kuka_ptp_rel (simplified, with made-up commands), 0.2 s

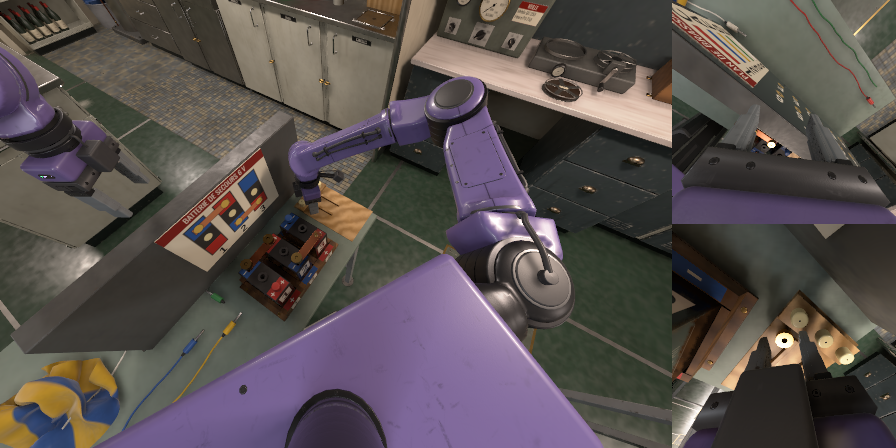R joints 99 33 56 94 -64 -71 -2, 506 -148 36, 0 0 -100, 98 -19 -1, 42. L joints 117 46 81 97 -30 -121 -27, 502 198 323, 0 0 -100, 88 -48 0, 66. Torso joints 817. Base. Head -27 62. Camera 108 -29 664, 42 -22 -88, -46 -89 0

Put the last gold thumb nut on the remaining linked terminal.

R: PTP_REL {A1 -2.53, A2 -0.45, A3 1.00, A4 -1.38, A5 -1.64, A6 -0.17, A7 -0.30}
L: PTP_REL {A1 -0.76, A2 0.35, A3 0.04, A4 0.52, A5 -1.04, A6 0.78, A7 -0.33}
SET_torso({t1 6.2})
